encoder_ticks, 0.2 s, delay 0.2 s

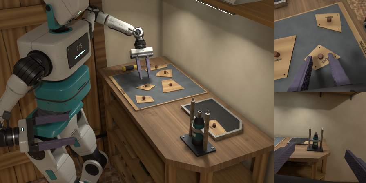R joints -39 10 72 128 -53 82 -60, 264 -365 248, 81 58 -7, 58 -81 -6, 128. L joints 87 110 -108 110 -62 57 -74, 314 432 68, 28 -48 -83, -86 -51 1, 39. Torso joints 365. Camera 802 -1203 925, -27 83 -49, 95 30 -3
1602,2164,2870,3510,1447,2983,1361,128,3042,3303,817,3299,1343,2694,1203,39,365

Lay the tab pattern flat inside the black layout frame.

1602,2164,2870,3510,1447,2983,1361,128,3022,3259,769,3301,1333,2609,1207,39,365
